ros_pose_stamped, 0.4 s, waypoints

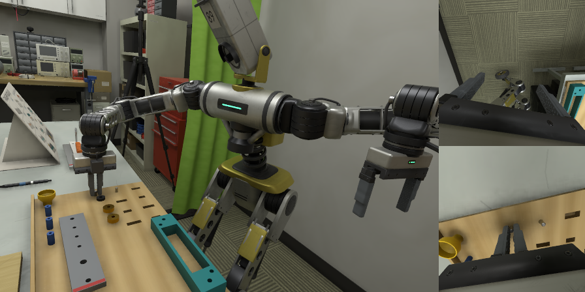R 428 -242 33, 1 0 -100, -97 25 -1, 9. L 169 450 206, 0 0 -100, 86 -51 0, 110. Base. Camera 743 481 441, -74 -60 -30, -65 75 11
right_pose: {position: {x: 0.4283, y: -0.2418, z: 0.0328}, orientation: {x: -0.611, y: 0.792, z: -0.001, w: 0.003}}
right_gripper: {position: 0.0093}
left_pose: {position: {x: 0.1695, y: 0.4503, z: 0.2061}, orientation: {x: 0.868, y: 0.497, z: 0.002, w: 0.000}}
left_gripper: {position: 0.1100}
base: {forward: 0.0000, left: 0.0000, turn_left: 0.000}

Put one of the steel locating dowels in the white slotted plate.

right_pose: {position: {x: 0.4284, y: -0.2419, z: 0.0418}, orientation: {x: -0.611, y: 0.792, z: -0.001, w: 0.004}}
right_gripper: {position: 0.0000}
base: {forward: -0.0001, left: 0.0000, turn_left: 0.000}
